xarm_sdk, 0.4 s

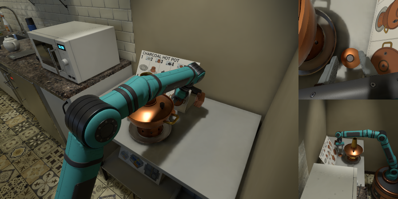R 832 187 82, -28 39 -88, 81 58 0, 46. Base. Camera 257 -333 666, 51 63 -58, 76 -65 -5
arm.set_servo_cartesian([831.7, 187.5, 81.5, 179.9, -28.9, 125.7])
arm.set_gripper_position(352)
base.move(0.0, 0.0, 0.0)

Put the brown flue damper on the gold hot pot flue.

arm.set_servo_cartesian([831.9, 188.7, 52.6, 179.9, -28.9, 125.7])
base.move(-0.1, 0.0, 0.0)
